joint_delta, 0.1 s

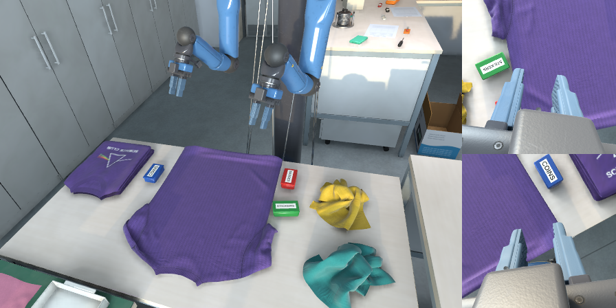R joints 0 -1 137 0 -106 0, 471 -214 1141, 50 1 -87, 0 -100 -1, 32. L joints 0 5 132 0 -107 0, 499 215 1150, 49 0 -87, 0 -100 0, 34. Torso joints 832. Base. Camera 1198 701 1713, -58 -52 -63, -61 79 -8

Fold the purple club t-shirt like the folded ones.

R500501497500500500500 L500501498500501500500 B493548441
